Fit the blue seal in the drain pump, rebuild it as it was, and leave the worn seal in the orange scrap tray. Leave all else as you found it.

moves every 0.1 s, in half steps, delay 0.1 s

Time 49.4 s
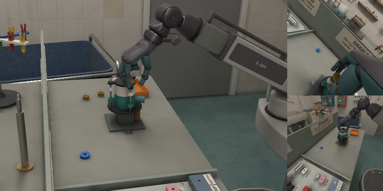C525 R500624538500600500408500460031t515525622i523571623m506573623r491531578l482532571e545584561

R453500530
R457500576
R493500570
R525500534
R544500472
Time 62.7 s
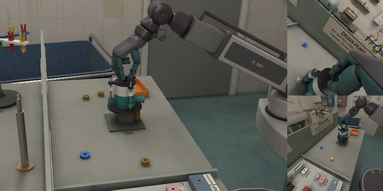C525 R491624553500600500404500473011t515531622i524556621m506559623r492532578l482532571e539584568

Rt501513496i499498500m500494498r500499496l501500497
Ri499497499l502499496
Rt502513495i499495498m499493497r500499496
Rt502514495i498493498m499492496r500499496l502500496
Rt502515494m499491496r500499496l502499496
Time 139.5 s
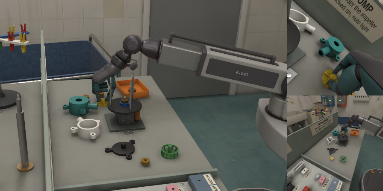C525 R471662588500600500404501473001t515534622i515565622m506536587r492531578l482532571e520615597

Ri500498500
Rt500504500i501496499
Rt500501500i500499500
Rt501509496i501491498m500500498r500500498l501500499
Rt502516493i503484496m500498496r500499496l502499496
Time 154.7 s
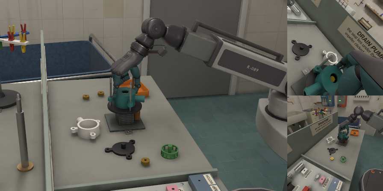C525 R491638552501600500414500449037t514506622i515585623m507533570r492529564l483531557e536596573

Rr499500500l500500501
R499500503t500499500r500500499l500500501
Ri500501500r500500499
Rt500498500i500503500
Rt500494500i500508499m500500505r500500503l500500504
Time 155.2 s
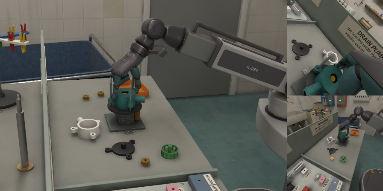C525 R491639552501600500414500449041t514504622i515587623m507533570r493529564l483531557e536597573

R498498501t500492500i500510498m500501511r499499505l500500505
Rt501495500i500507499m500501511r499501509l500500509
Rm500503510l500500505
Rt501501500m499503507l500500506
Rr500501503l500500504
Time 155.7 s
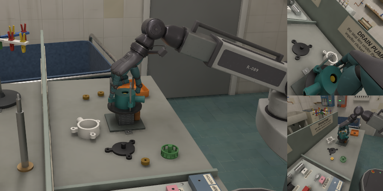C525 R491639552501600500414500449053t515497622i515597621m507534582r492529573l482531564e536597573

R498496501m500501503r500501503l500500504
R498480501l500501502
R498462501r500501502l500501502
R499438503l500501502
R500422500i500498501l500501502
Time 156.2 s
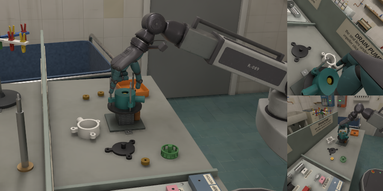C525 R491633552500600500414500449053t515498622i515597621m507536586r492531577l482531569e536593573

R504426495500504500500t500504500i500495501l500501502
R509440488500506500500t500508500i500492502
R521460472500510500500t500511500i500490502
R535482451499512498500t500510499i500491501
R550508434499516498500t500509500i500490501
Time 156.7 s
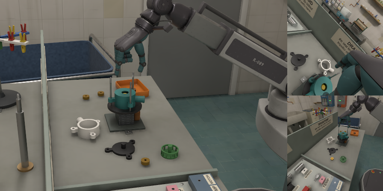C525 R495617548500600500411500454040t515506622i516587623m507536586r492531578l482532570e538579570

R558528423500518500500t500507500i500490500
R559542420500520500500t500506500i500489500
R559550420500520500500t500505500i500490500
R556556424500518500500t500506500i500490500
R555558429500518500500t500507500i500496500
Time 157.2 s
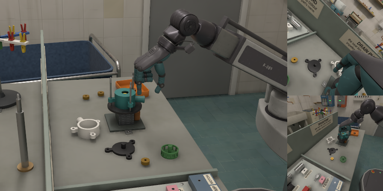C525 R511626527500600500404500471022t515517622i516572623m507536586r492531578l482532570e554586550

R553564430499520498500t500507500i500496500
R550568434499520498500t500507500
R543572442500518500500t500504500
R537570450500516500500t500505500
R523560467499512498500t500504499i500495499
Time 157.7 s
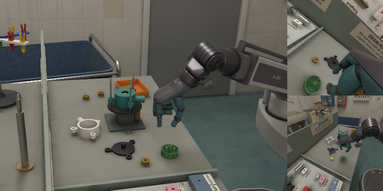C525 R525645509500600501401500488011t515525622i516567623m507536586r492531578l482532570e569601532

R511546483499510498500t501510497i501489498m500499497r500499497l501500498
R504524495t500501500i500501500m500500501r499500500l500500501
Ri499504501l500500501
hold
hold
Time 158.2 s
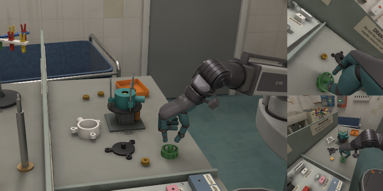C525 R528653505500600500400500494006t515530622i515565623m507536587r491531578l481532570e573609526

hold
hold
R496500502
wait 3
R500512504
R502526504t500503500i501498500
R502528504t500506500i501495499
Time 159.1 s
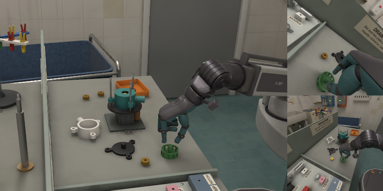C525 R528654505500600500400500494007t515529622i515566623m507536587r491531578l481532571e573610527

R499520503i501495499
R496510502t500505500
Rt499504500i499502501
Rt499504500
Rt500499500
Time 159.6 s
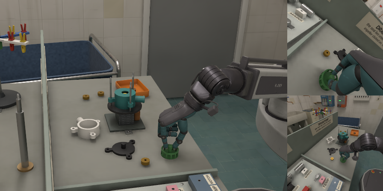C525 R528658506500600500400500494000t515536622i516563622m507536587r491531578l481532571e573613527

Ri500498500
Ri500496500
Ri501495499
Ri501495499
hold
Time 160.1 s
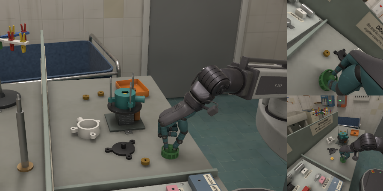C525 R528658506500600500400500494000t515534622i516561622m507536587r491531578l481532571e573614527

Rt500505499i500499500m500500499r500500499l501500500
Rt501510497i501496499m500499497r501499496l501500497
Rm500498496l502499496
Rt501507498i501494499m500498496r500499496
Rt500505498m500498496r500499496l502499496
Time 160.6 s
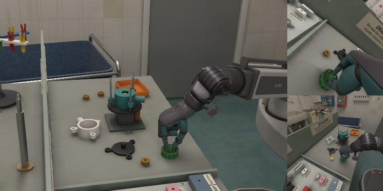C525 R528658506500600500400500494000t515536622i517561622m507535584r492530575l482531568e573614527

Ri500493498m500498496r500499496l501499496
Rm500498496r500499496
R499498503t501507498m500499496r500499496l501500497
R497482506m500499496r500499496
R491464512r500499496l501501498
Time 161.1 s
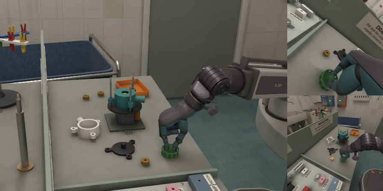C525 R528657506500600500400500494000t515536622i516560622m507532578r492529571l483530562e573613527

R481444524m500500497r500500496l501501498
R472428536498498501500i501493499m500500497
R464418547r500500497l500500499
R459414554t501508497i501491498m500500497r500500497l500500499
R455416559m500500497r500500496l500500499
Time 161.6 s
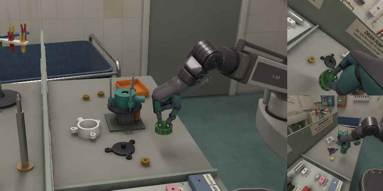C525 R521640514500600499400500493000t515536622i516560622m507532574r492529567l483531559e568601533

R454420562502498499500i501493498m500500497l501500499
R450424564t502510497m500500497
R449426565
R449432569
R446440573t501508497i501492498r499500498
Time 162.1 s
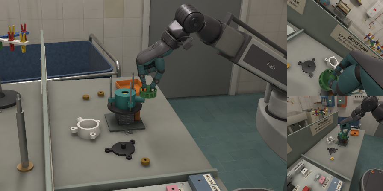C525 R509618531500600500400500492000t515536622i516560622m507532570r492529565l483531557e556582545

R445454574500498500500
R445472574
R453500564
R462528551501500502500
R472556536
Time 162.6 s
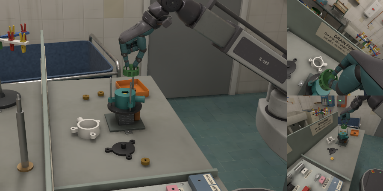C525 R495612549501600500400501491000t515536622i516560622m507532570r492529565l483531557e543573560

R481572524
R491566512
R496548505
R498526501
hold
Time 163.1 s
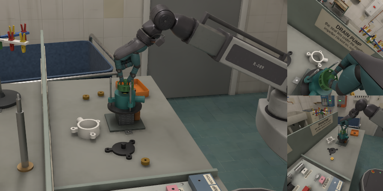C525 R492627553500600500400500491000t515536622i516560622m507532570r492528565l483531557e541586565

hold
R499500503
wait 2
R496504502
R497508504
R497510504
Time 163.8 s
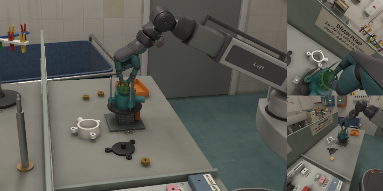C525 R492628553500600500400500491000t515536622i516560622m507532570r492528565l483531557e541588565

R498510501t500505498i501493498l501500500
R498508501t500502499i500498499r500500499l501500500
Rt500499500i500501500r500500501l500500501
Rr500500501l500500501
Ri500501500r499500500
